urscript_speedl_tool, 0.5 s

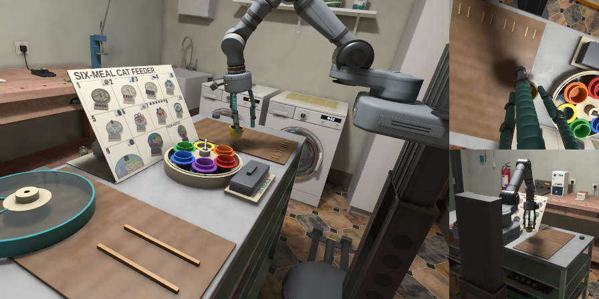R 107 304 976, 24 97 3, 56 -12 -82, 67. Base. Camera 409, 5 39 92, 99 -13 0

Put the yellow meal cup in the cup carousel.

speedl(in_tool([-0.239, 0.061, -0.069, -0.01, 0.00, 0.02]), a=5)
rq_move(130)
set_base([0.000, 0.000, 0.000])
